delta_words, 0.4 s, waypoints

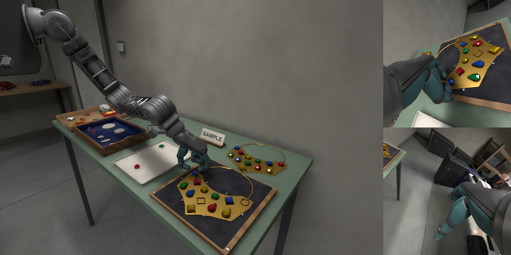R -477 190 393, 0 100 0, 44 0 -90, 96, tips 15 -12 123, 21 106 124, 4 106 125, -13 107 122. L 2 369 516, 0 100 1, -99 0 17, 12, tips 17 -28 106, 18 -66 108, 7 -44 63, -10 -43 56. Base. Camera 394, -1 39 92, 100 2 0

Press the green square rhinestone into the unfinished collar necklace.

R right 0 L left 76 up 10 away 116 cw 11 open 1t500501500i499499500m500501510r500502509 B500500500
